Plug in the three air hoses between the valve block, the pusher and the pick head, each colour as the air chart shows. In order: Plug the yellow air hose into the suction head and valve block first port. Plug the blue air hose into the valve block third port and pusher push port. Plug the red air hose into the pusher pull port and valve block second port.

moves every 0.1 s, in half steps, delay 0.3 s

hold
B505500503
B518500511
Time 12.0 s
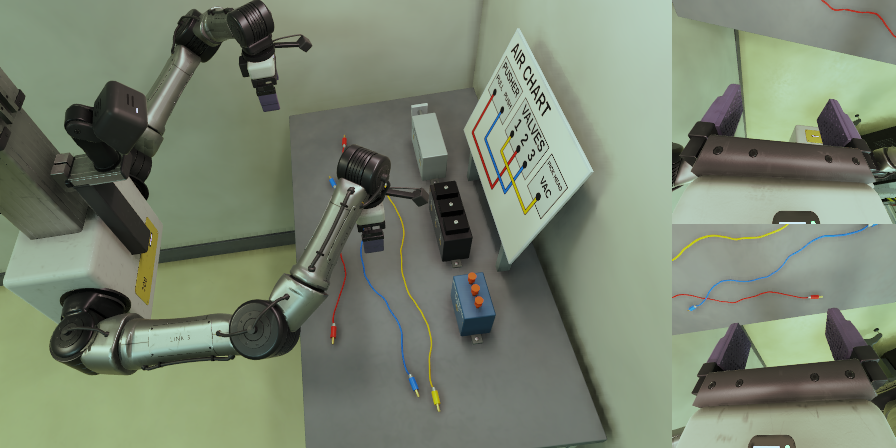C554 R492712396500600500509500400094e445700339 L439689480500600500509500400094e390681533

B534500520
B544499525
B543498525
B531498518
hold
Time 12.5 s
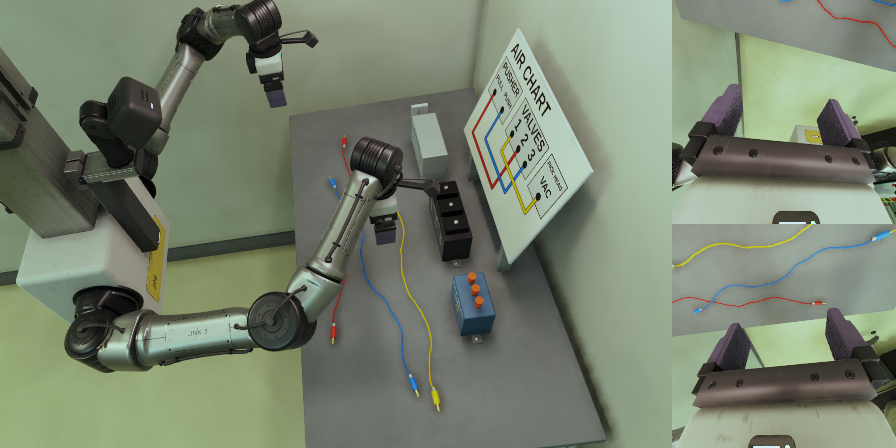C554 R503712405500600500514500401094e459700345 L447689486500600500514500401094e395681537

hold
hold
hold
hold
hold
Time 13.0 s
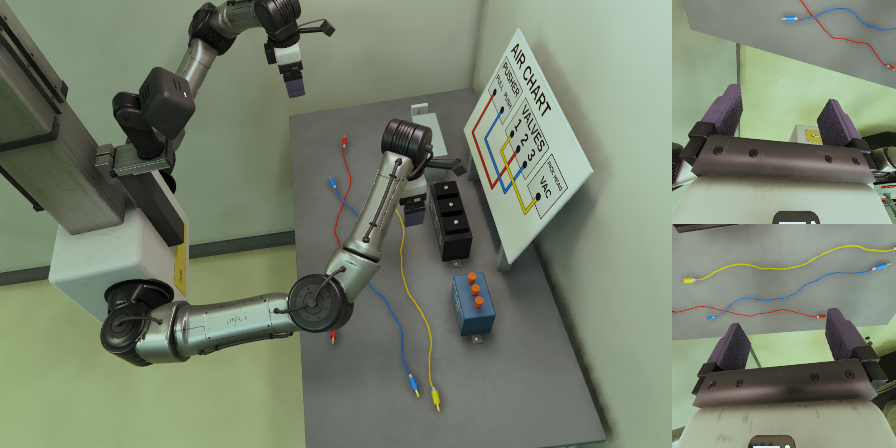C554 R511712410500600500517500401094e468700350 L451689490500600500517500401094e398681539

hold
hold
hold
R501502499500502500460 L503502500500498500460
R502512483499510499460e500500476 L513518498500490500460e499496499
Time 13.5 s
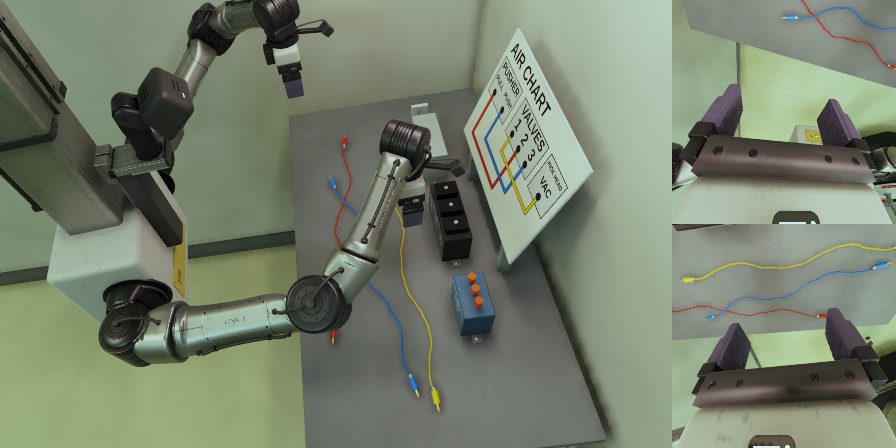C554 R511712410500600500517500401094e468700350 L452689490500600500517500401094e398681539

R504526463499520499460e499500453 L524538497501480499460e497492497
R507536444499530499500e498498434 L534552495503472497500e497486495
R508542437499536499500e494494428 L539560495503468497500e505492494
R508542437498538496460e490488427 L542564495503466497460e517504493
R508544437498538496460e489488431 L542566495504464498460e524514492
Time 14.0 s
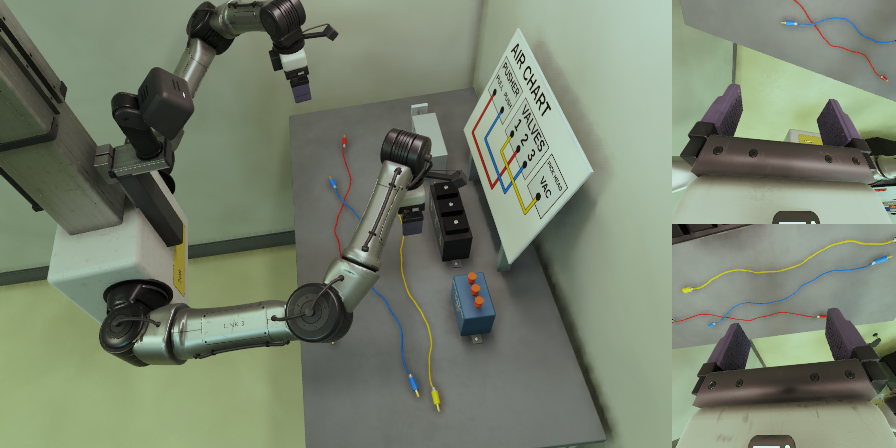C554 R512716404501600499504499400087e468700341 L456696489501600501529501404087e398679538

R508544434499538499463e489500437 L542566495503464497467e526516491
R508546434499538499500e490514443 L542564495503464497500e526516491
R508546437499536499500 L542564495503466497500e528516490
R508546437497536497500 L542566495503466497500
R508544437497538497500 L542566495503466497500
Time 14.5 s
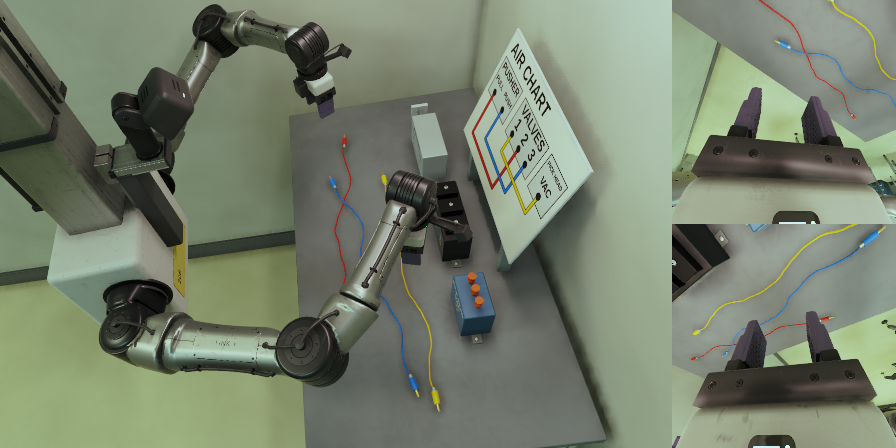C554 R514728387503600497470498405042e465699324 L467713488502600504558502419042e404682536

R508548437498538496500 L541566496503464497500
R508548437498538496500 L541566496503464497500
R506546436497536497500 L539564495503466497500
R508546437497538497500 L541564493503466497500
R506546439499538499500 L541564493503466497500
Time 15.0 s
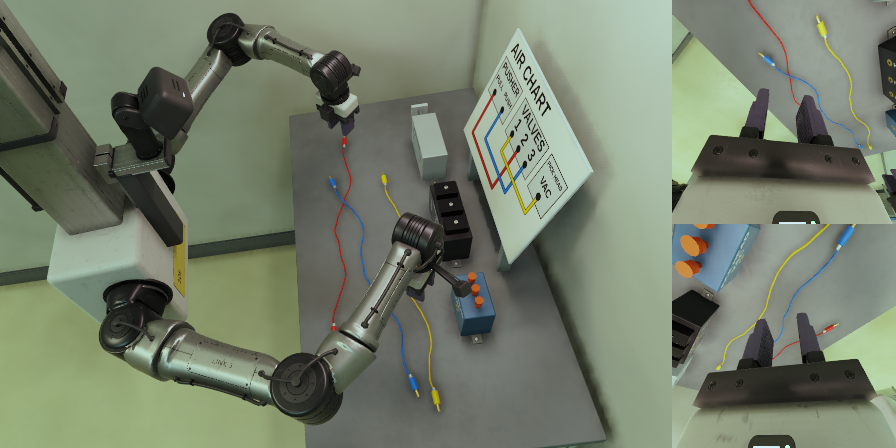C554 R516740371504600494440497420032e462705311 L478730486502600507581503441036e412687532

R506548439499538499500 L541566496504464498500
R508548437498536496500e481518461 L541566496504464498500
R506548439498536496500e481514467 L539566495503466497500
R506548439497538497500 L538566494503466497500
R506550439497538497500 L537570495503464497500
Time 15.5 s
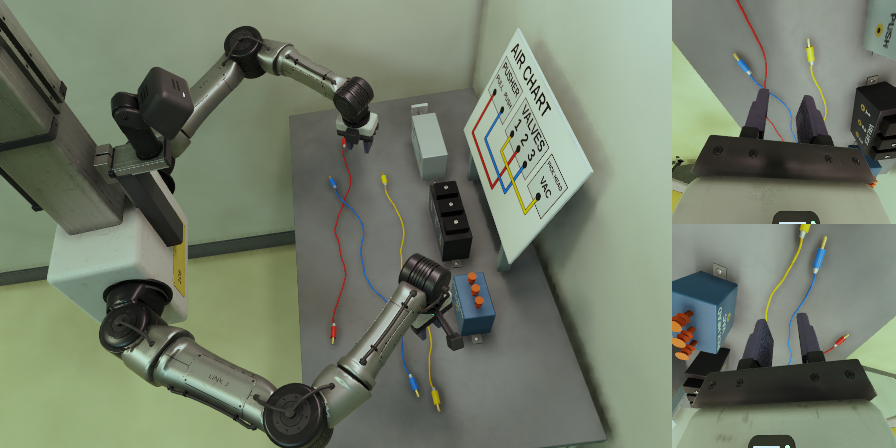C554 R517753354503599490416498445032e458712301 L489747485500599511595503470036e422694526

R507546442498536496500 L537562495503466497500
R507548450497532497500 L531560498503470497500e528526474
R503542460499528499500e489522485 L525552499503474497500e524520476
R503532473499520499500e491524489 L518538498503480497500
R502526480499514499500e495516493 L511530499501486499500
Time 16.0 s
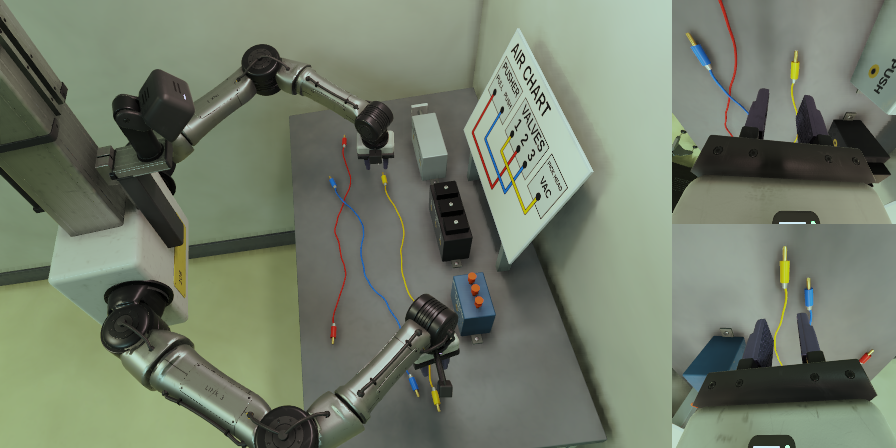C554 R519765339502599487403499475032e454716295 L498764484499599513600501500036e430703519

R501514490499510499500e496508496 L506518500
R501508496e500502500 L503510500500496500500
R500504500e499500499
R500502500500500500500
hold
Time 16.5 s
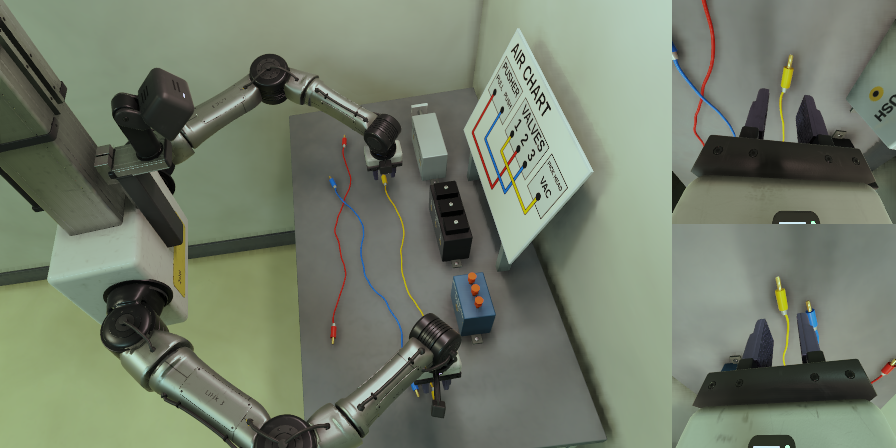C554 R519771335501599486401500488032e453720293 L501771483498599514599500511036e433706516

L500500500
hold
hold
R500522503 L500520497
R502542504 L502540494
R500554503 L502554494
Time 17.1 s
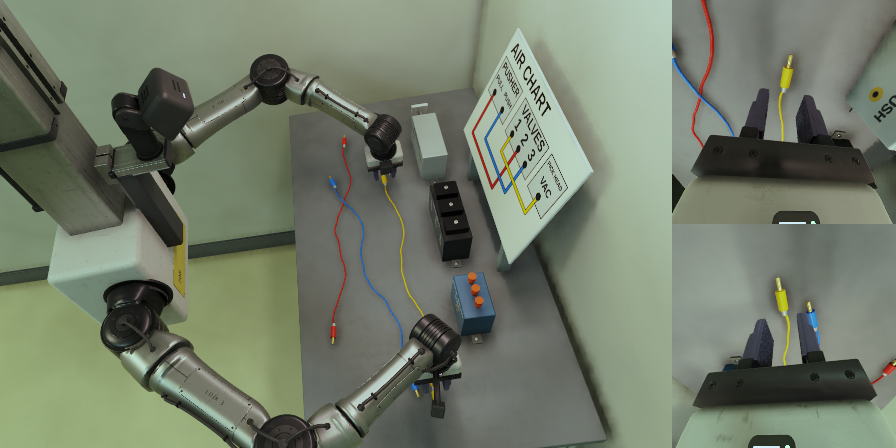C554 R519771335501599486401500488032e453720293 L501771483498599514599500512036e433707516

R500550500 L503550497
R500540500 L501540499
R500528503 L500526500
R500514503 L499514501
R501506501 L500506500
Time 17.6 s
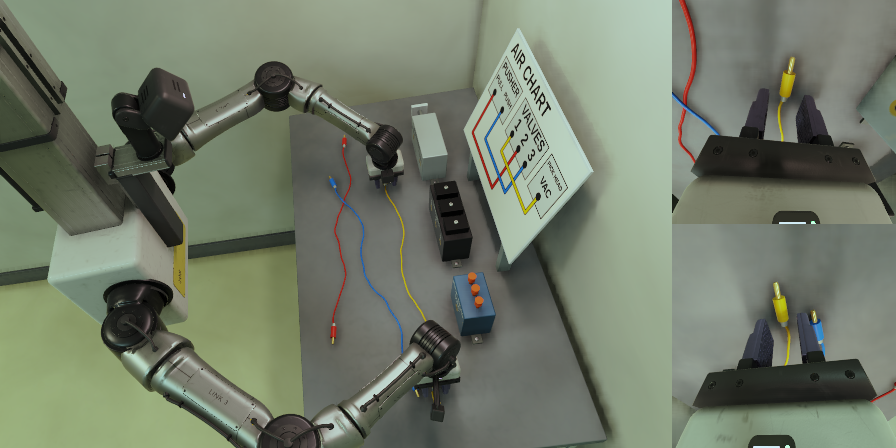C554 R520782335501599486401500488032e453725295 L502782482498599514599500512036e434713514

L500504500
hold
hold
R500504500500500500469 L500504500500500500464
hold
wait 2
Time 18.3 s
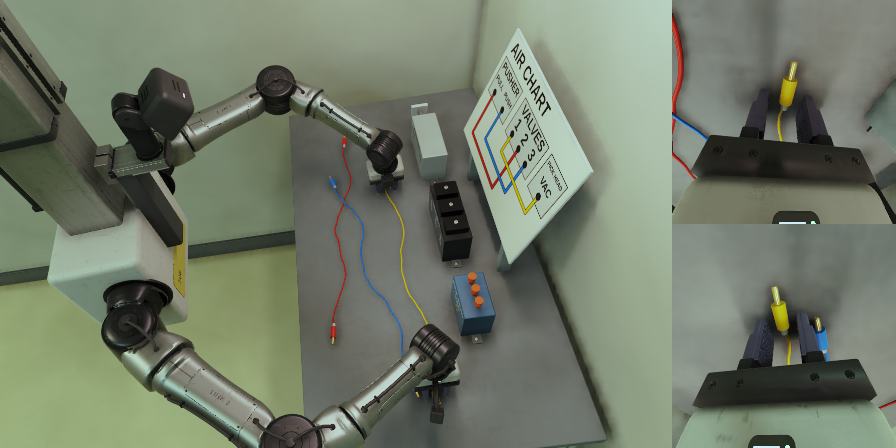C554 R520784335502599486401500488031e453726295 L502784482498599514599500512036e434714514

hold
hold
hold
hold
R497498500500494500500 L497498500500504500500
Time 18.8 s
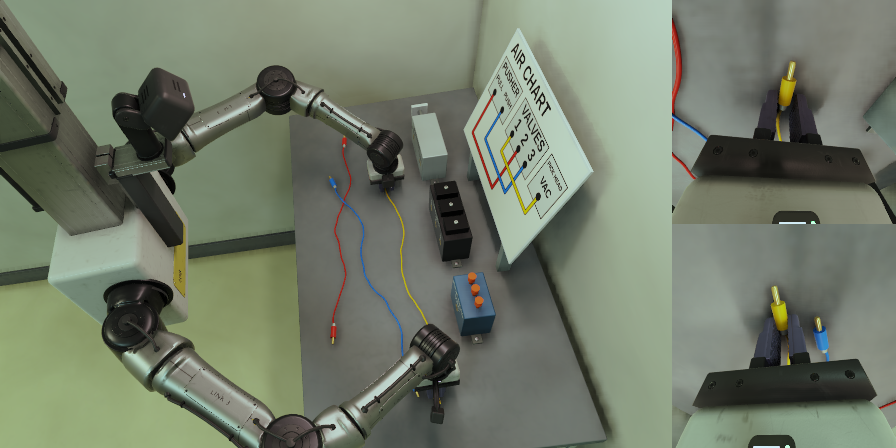C554 R520784335502599486401500488012e453726295 L502784483498599514599500512014e434714514

R497486503500484500500 L499488499500516500500e499486501
R496472507500476500500 L500476494500526500500
R496460513500470500500 L502466491500532500500
R497460519500466500500 L504466487500536500500
R493464526500464500500 L503466481500538500500
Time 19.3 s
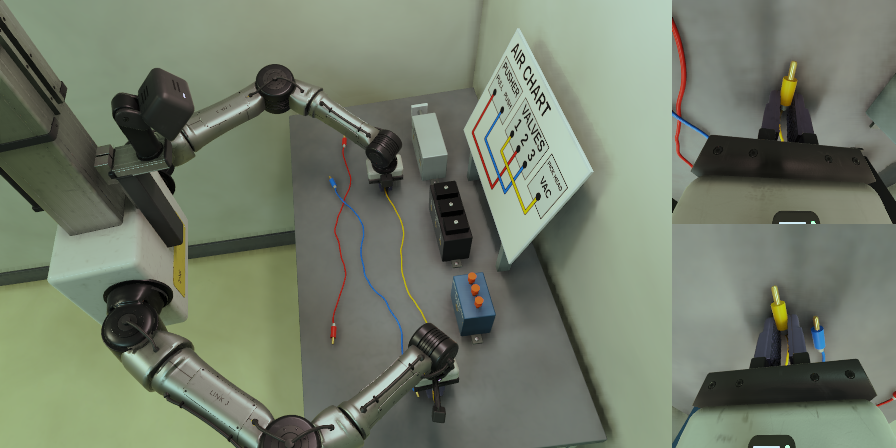C554 R519782336503599486402500478012e453725294 L502782482500599514600500502013e434712515

R492470533500464500500e503478503 L503472476500538500500
R492474536500464500500e508484509 L504476471500536500500
R492478539500464500500e506486508 L507480468500536500500
R494482540500464500500e509494514 L507480468500536500500
R492486542500464500500e511496515 L505486467500538500500
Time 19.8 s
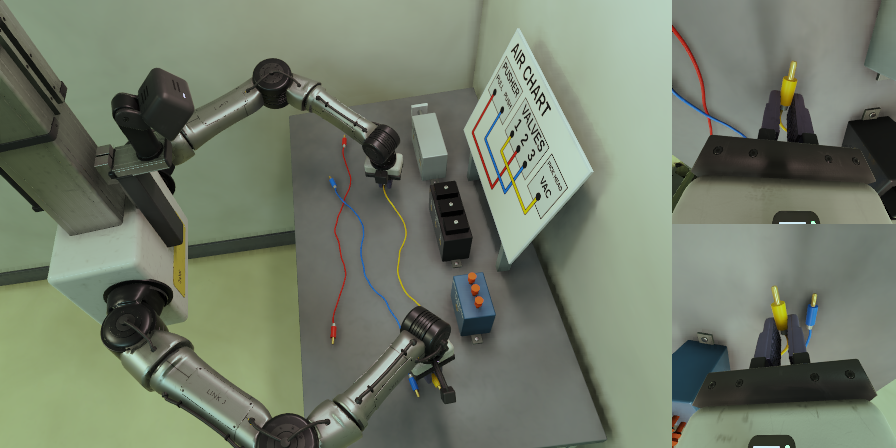C554 R518773343507599488414500448012e453720294 L502774477504599513595500469013e434708514

R493486544500466500500 L508484464500538500500
R493492544500466500500 L506494463500536500500
R494490546500464500500 L506490463500536500500
R495494544500464500500 L508494464500538500500
R497496546500464500500 L511498464500538500500e511494478
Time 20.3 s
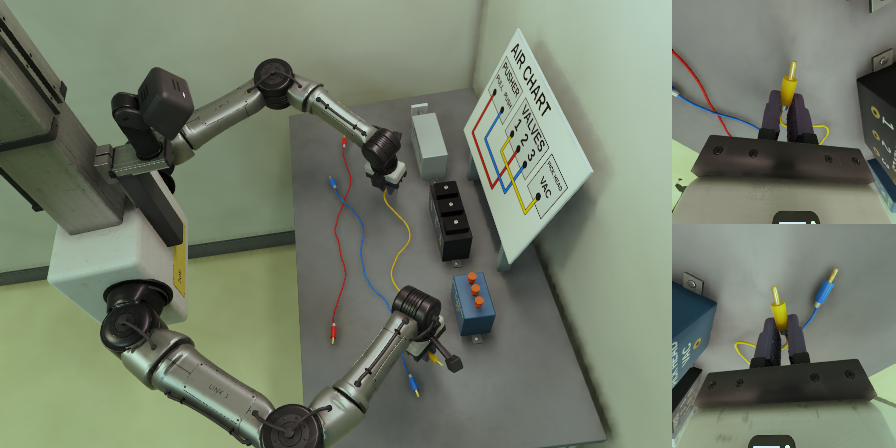C554 R516769354511599491435500424012e456719298 L504770468508599511580500440013e436707510

R497498546500464500500 L511498464500538500500
R497500546500466500500 L512498462500536500500
R498504547500466500500 L511504464500536500500
R501506547500464500500 L513506464500538500500
R505510545500464500500e513498528 L516508466500538500500
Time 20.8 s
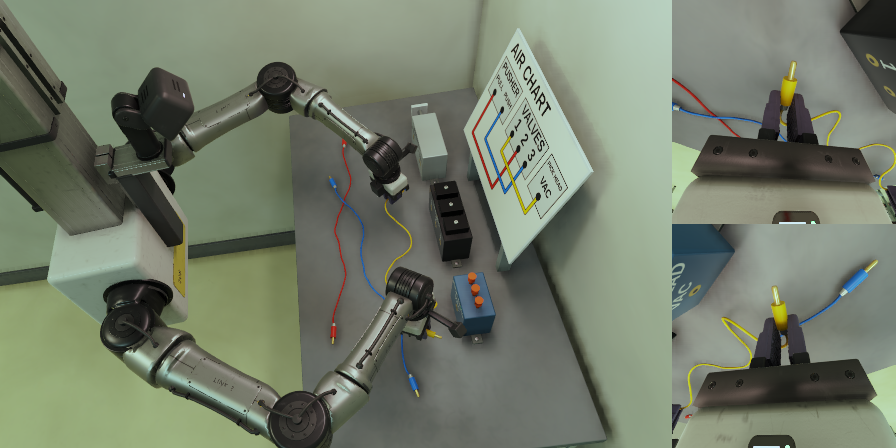C554 R515768366513599495463500407012e459719304 L507769458511599508555500416013e439706505

R511512542500464500500 L519510469500536500500
R513514536501468499500 L518512473500534500500
R514516529501472501500 L519512482499530499500
R515518519500476500500 L518514489499524499500e506504484
R515514510500482500500 L514510494500518500500e506506487
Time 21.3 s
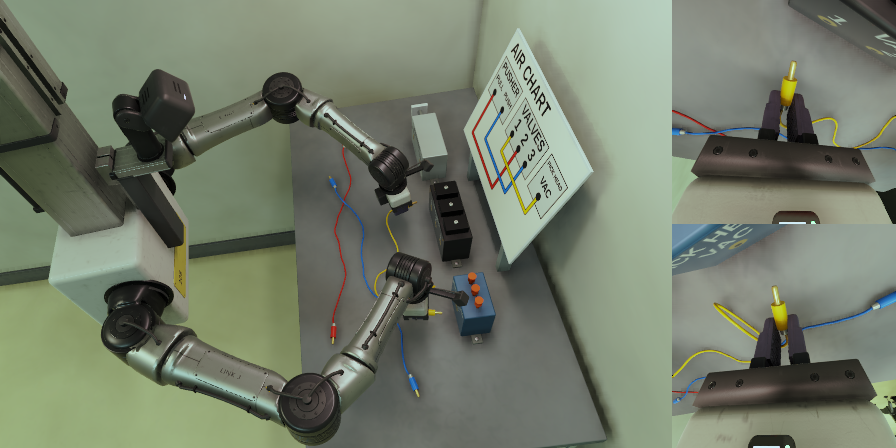C554 R516770376514599498491500400012e462719310 L510771451513599504527500404013e442710500

R510510504500488500500 L510506498501512499500e506502490
R507504501 L506504500500506500500e504506496
R503506500500496500500 L501504501500504500500e503502497
L500500500
hold
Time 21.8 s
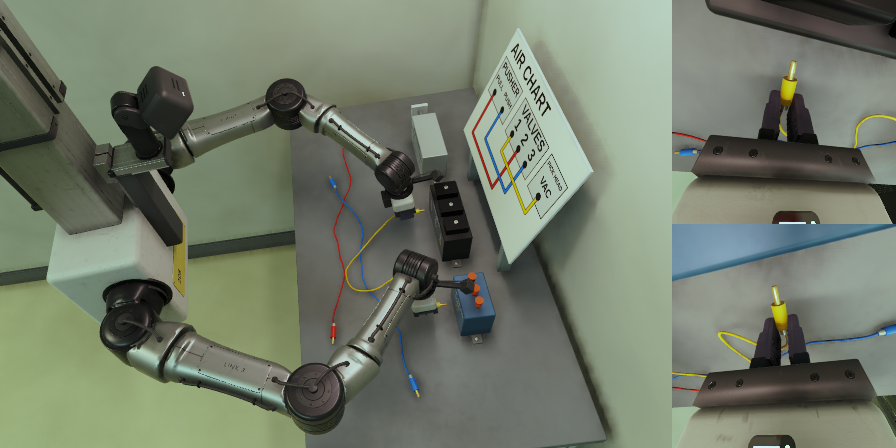C554 R520774380514599501508500400012e464721315 L514774448514599502510500400013e444712496

hold
R500500500
hold
hold
hold
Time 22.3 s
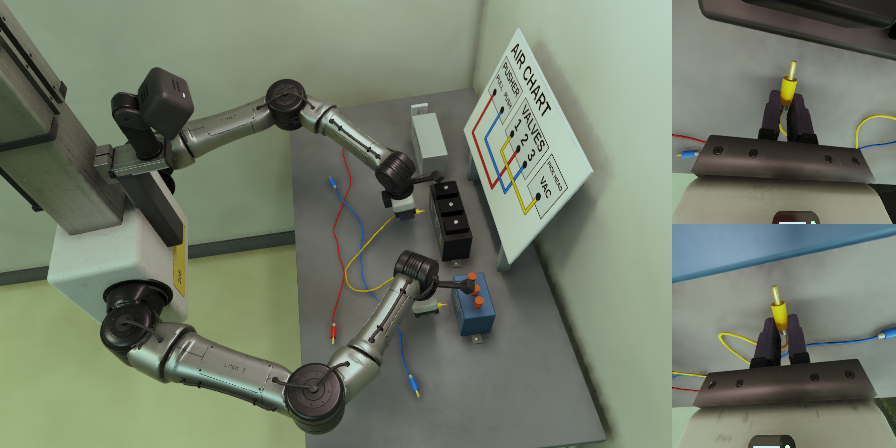C554 R520774380514599501509500400012e464721315 L514774448514599501509500400013e444712496

R509504492 L509504511
R520506486 L517506520
R523504489 L519504517
R518500498 L517500507
R517500502 L519500503
R520500502 L520500502
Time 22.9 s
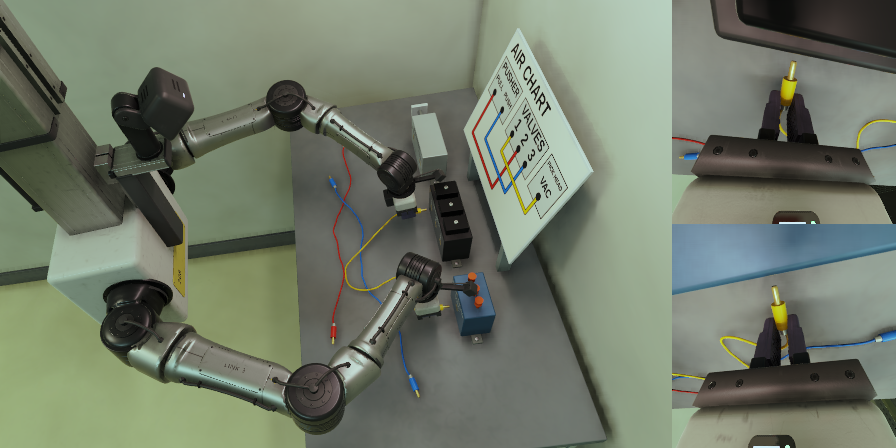C554 R523775378514599501509500400012e464722315 L516775451514599501509500400013e444713495

R523498502 L521498500501500496500
R526496501500500497500 L524498503
R530496503501500496500 L529496504501500493500
R531494504500500494500 L531494504501500493500
R529494504 L531494504
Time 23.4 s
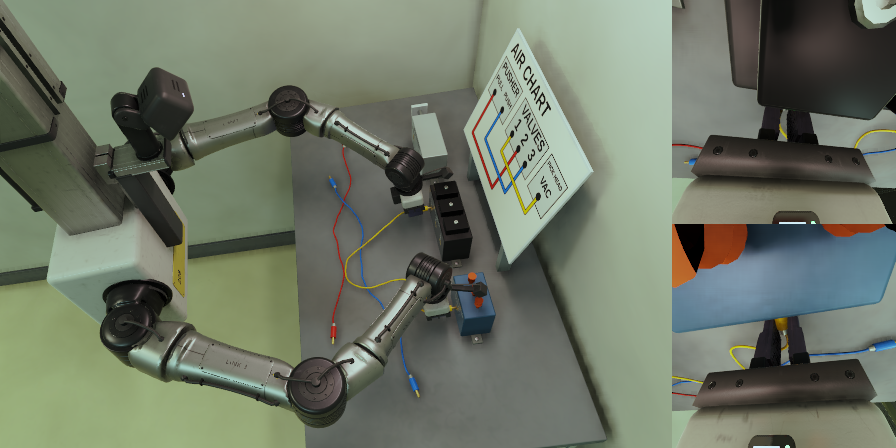C554 R527775378514599501509500400012e465722319 L521775451515599502509500400013e445714491

R524492503501500496500
R513494501503500497500 L514494502
R504496501501500499500 L507496501500500497500
L506496502
R504496501
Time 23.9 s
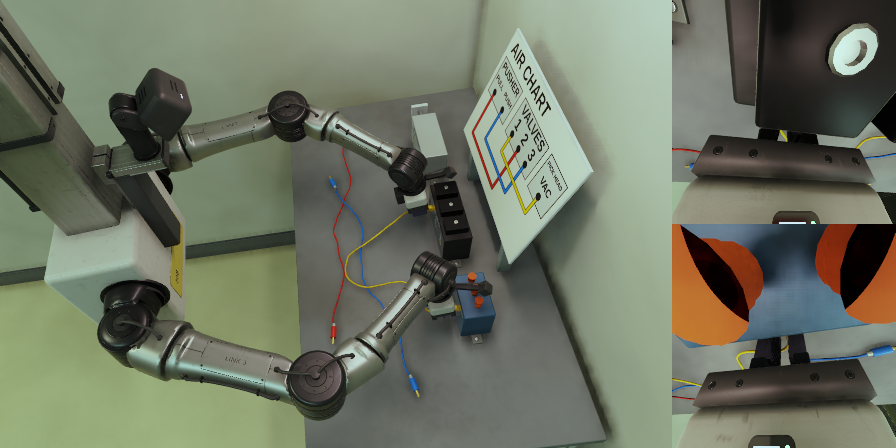C554 R529775378515599501509500400012e466722321 L523775452516599502509501400013e446715490

hold
L507496501
hold
R501496501 L501496501
R497498500 L499498501
L497498500
hold
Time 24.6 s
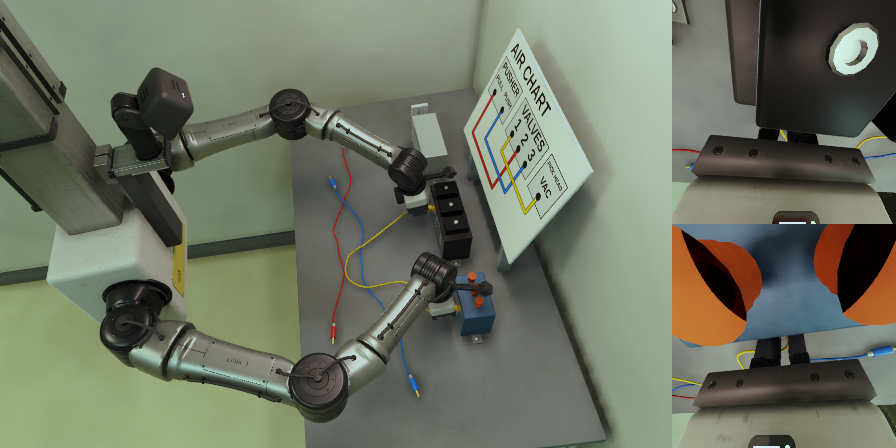C554 R529775378515599501509500400012e465722320 L523775452516599502509501400013e445715491

hold
R497498500500500500523 L497498500500500500523
hold
hold
hold
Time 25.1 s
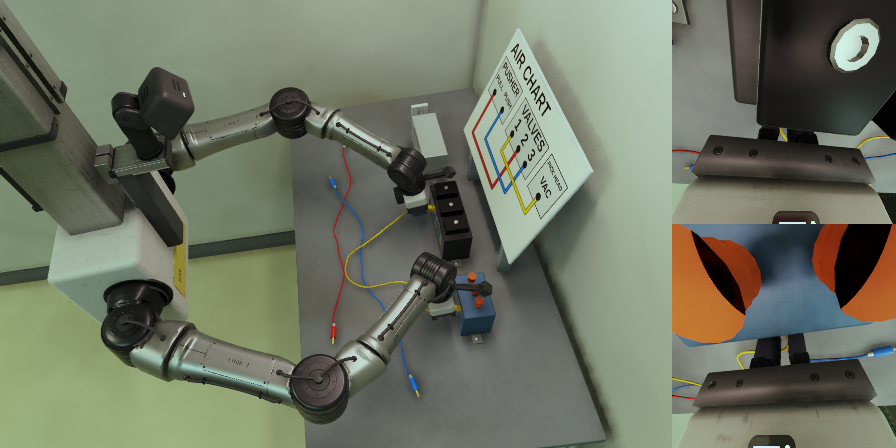C554 R529775378515599501509500400012e465723319 L523775452517599502508500400013e445715492

hold
hold
hold
R500500500
R496496499500504500500 L494496500500494500500
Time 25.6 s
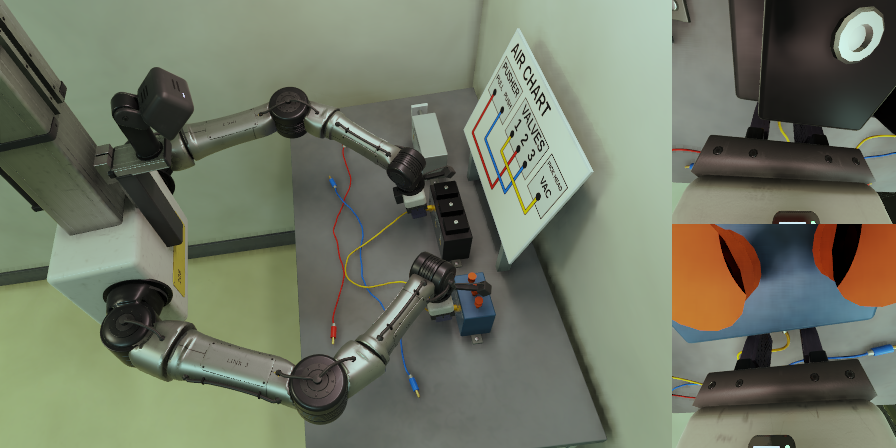C554 R529774378515599502509500400035e465722319 L522775452517599502508500400036e445715492

R489490498500512500500 L483488501500482500500
R480484495500520500500 L470480503500472500500
R475480492500526500500 L461476508499466501500e485466532
R474480487500528500500e492484476 L455476511499462501500e482464535
R474480485500530500500 L454478515499460501500e484474536
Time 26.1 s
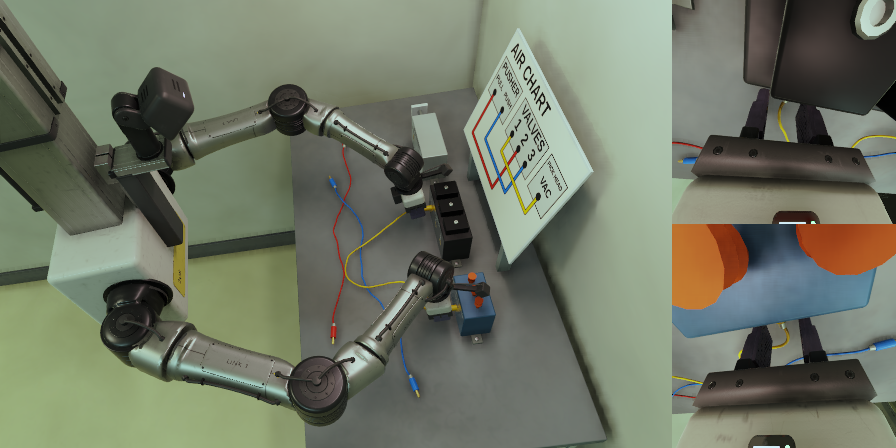C554 R527773378515599500501500400035e465722317 L519772452517599504520500402036e444712495

R475480483500530503500 L453482517499460501500e481476537
R476484479500528503500 L454486521500460500500e481482537
R476486476500528500500 L453488523500460500500e479482535
R479486473500530500500 L453488523499460501500
R480492471501530501500 L453492525499460501500
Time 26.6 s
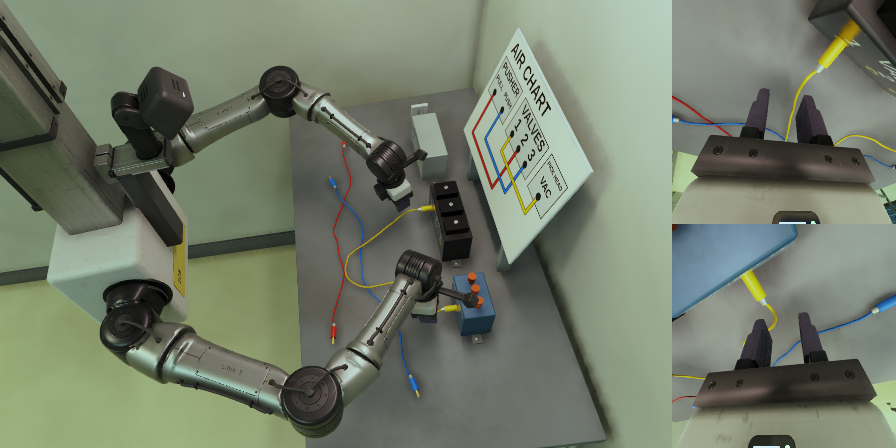C554 R521768374514599497477500403035e463718313 L508768455515599508549499413036e441706502

R481490470501528501500 L455492527499460501500
R483492468500528500500 L456494528500460500500
R484494467499528501500 L456496528499462501500
R485496465499528501500 L455498530499462501500
R487498464500530500500 L455500530499460501500
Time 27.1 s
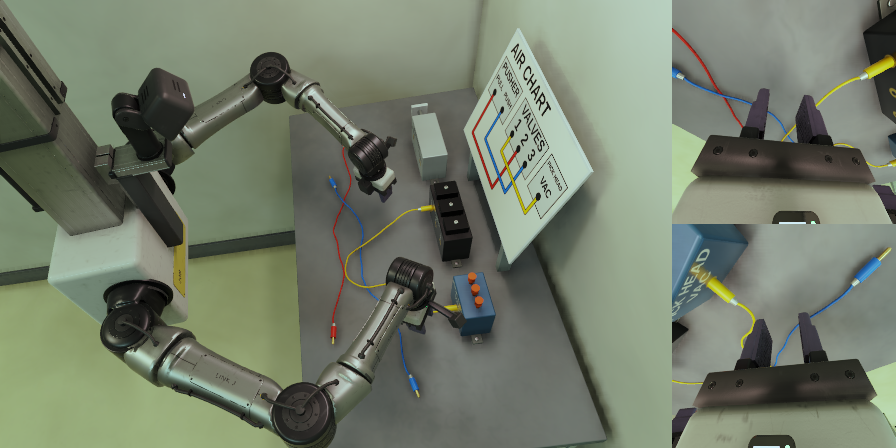C554 R515765366513599494451501413035e459717304 L495765463511599512579499439036e434702513

R488500465500530500500 L456500531500460500500e476492530
R488502465500528500500 L456502531500460500500e475488528
R490504467500528500500 L458502529499462501500
R491506465501528501500 L456504531499462501500
R491506465500530503500 L458504532499460501500
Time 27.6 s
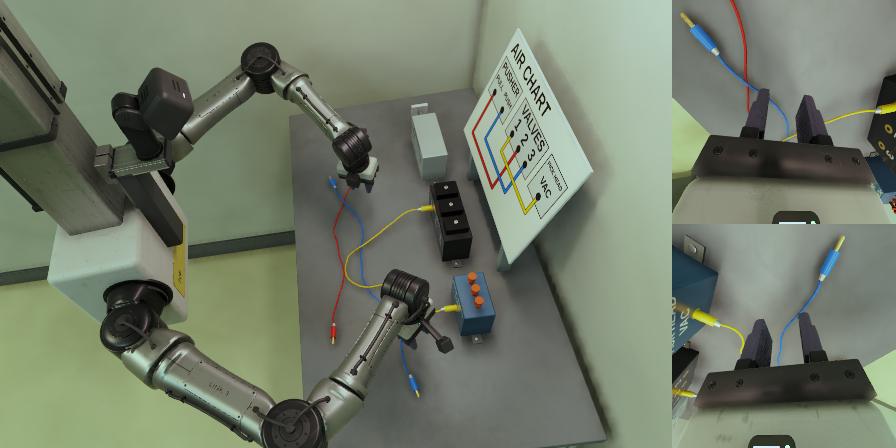C554 R511764357511599490430501429035e456717298 L484765470506599514596498471036e427700522

R492508464499530501500 L459508531500460503500
R492510466500528500500 L459510531500460503500
R494512465500528500500e485496478 L459512531500460500500
R495514469500526500500e488498484 L462514531500464500500
R497516476500524500500 L469516526500468500500
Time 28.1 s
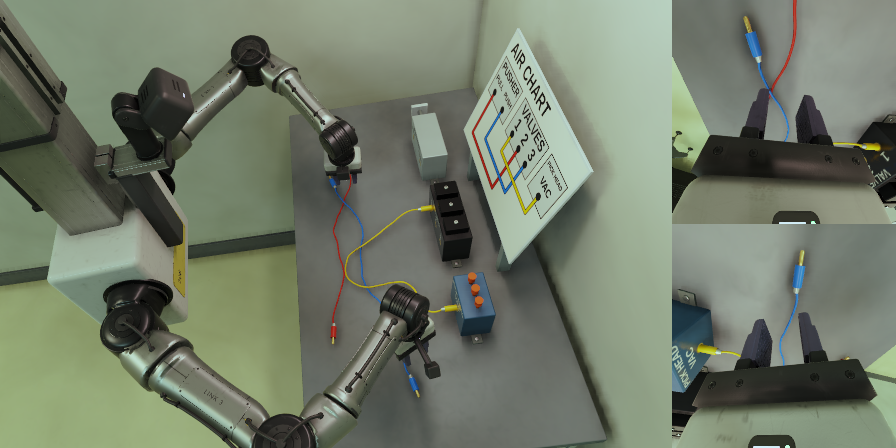C554 R509766348507599488414500450035e452719292 L473766479499599514600500506036e419701530

R498516485500520500500 L478514518500474500500
R500514492500514500500 L487516512499482501500
R500510494500510500500 L492512506499488501500
R500506497 L495508503500492500500
R500504500500502500500 L499504501
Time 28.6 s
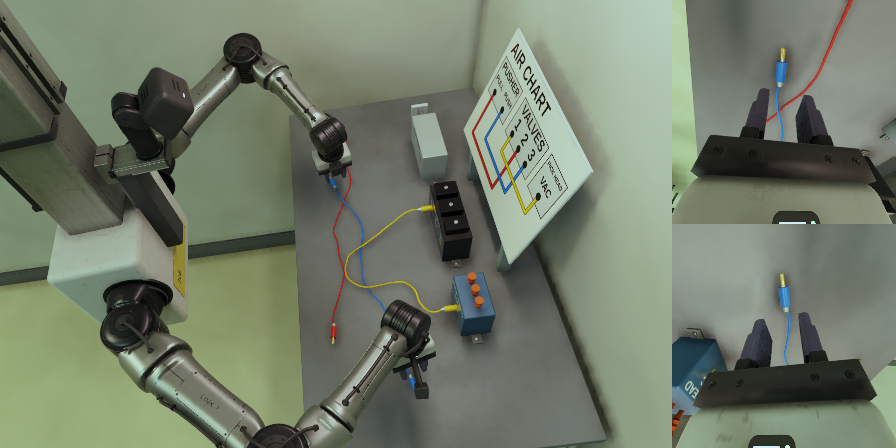C554 R508770343505599487405500467035e450719289 L466770484496599513595500532036e414703536

R500502500
hold
hold
R497518503 L500520494500498500500
R498540506 L501540493
R498552506 L501550493500498500500e512516492
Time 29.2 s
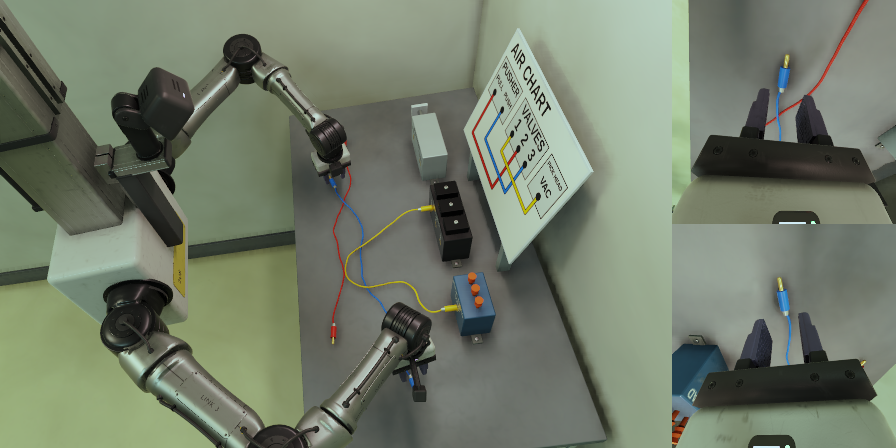C554 R508771342504599487405500470035e450720289 L465771485495599513593500536036e413703536

R499548504 L501548496500498500500
R499538501 L501538499
R500526500 L500526500
R500516500 L500514500
R500508500e500494500 L500506500
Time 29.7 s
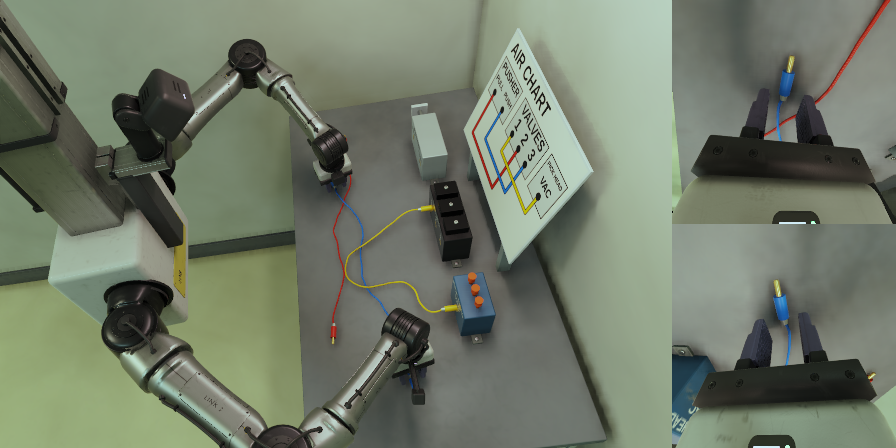C554 R508781343504599487405500470035e450725290 L465782484495599513593500537036e416708534

R500502500e501492501
hold
hold
R500500500500500500464 L500502500500500500464
hold
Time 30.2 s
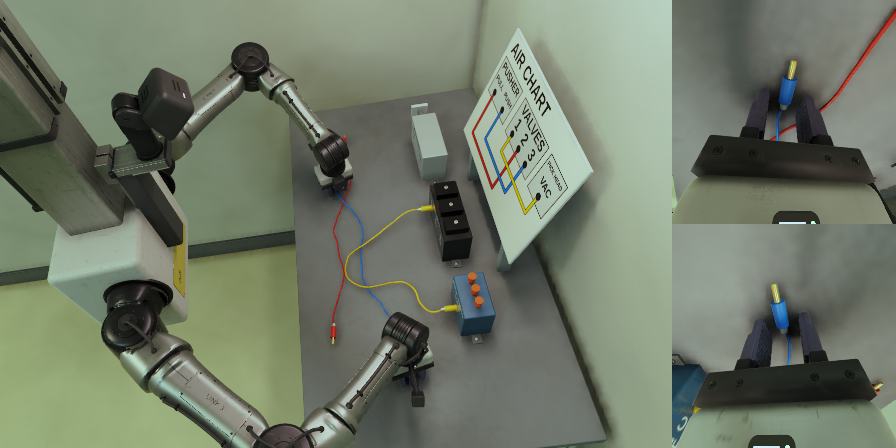C554 R508784343504599487405500470035e450725291 L465784484495599513593500537036e416709534

hold
hold
hold
hold
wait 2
R500498500 L500500500
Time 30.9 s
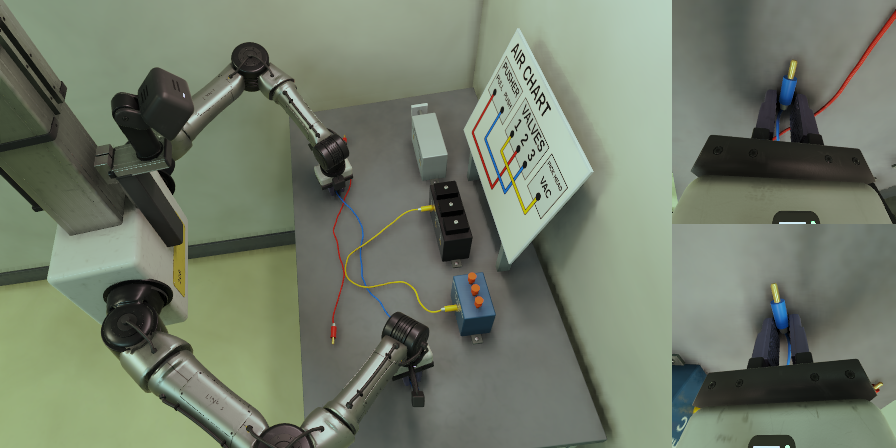C554 R507784343504599487405500470013e450725291 L465784484495599513593500537013e416709534

R500482506500492500500 L500490500500510500500
R499464513500484500500 L503478500500522500500
R499454528500476500500 L509466502500532500500
R498456544500472500500 L513462504500538500500
R499462558500472500500 L519464503500540500500
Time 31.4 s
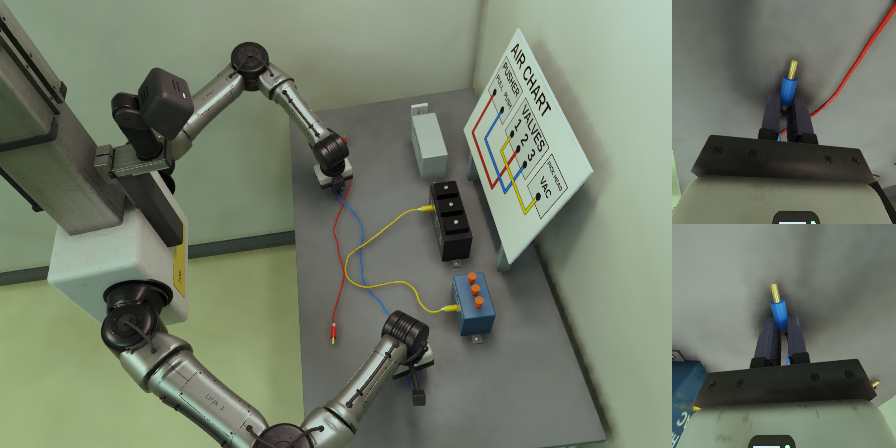C554 R508781344505599487406500465012e451723291 L465782484496599513595500530012e416708534

R498470562500472500500 L523466504500540500500
R498476565500472500500 L529470504500540500500
R498480565500470500500 L531474504500540500500
R498484568500470500500e524488543 L533480505500540500500e509488490
R500486567500472500500 L537482506500538500500e509486490
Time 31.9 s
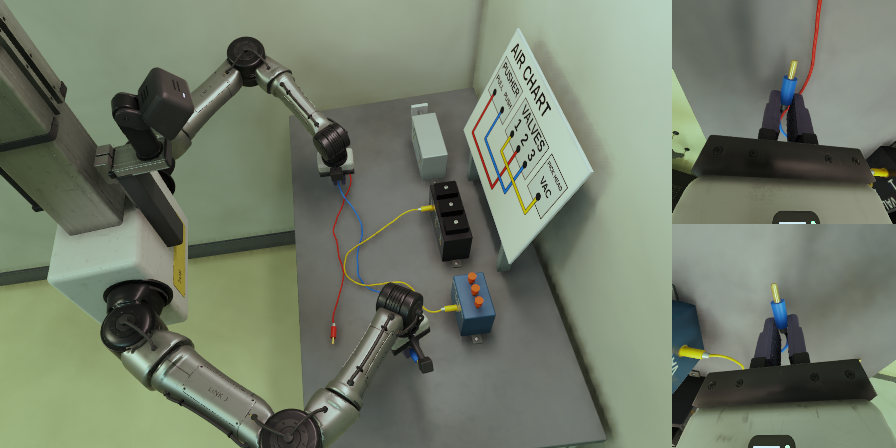C554 R507771358508599489418500442012e455720297 L471773485501599514600500495012e416704534

R501488568500472500500 L540484506501538499500
R501492568500472500500 L539488505501540499500
R500492569500470500500 L539492505500540500500
R500494569500470500500 L540494506500540500500
R500496569501470499500 L542496508500540500500
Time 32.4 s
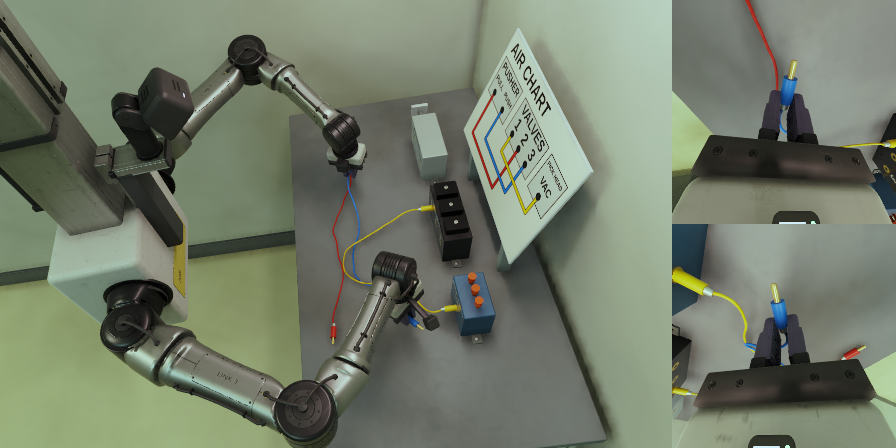C554 R507768376511599491436500423012e462719309 L480769486506599513592500460012e418702532

R503498569501472499500 L540498506500540500500
R503500569500472500500e516492554 L540500506500540500500
R503500569500472500500 L541502505501540499500e516502485
R505502569500470500500 L541504505501540499500e516504485
R507504568500470500500 L541506505500540500500e516510485
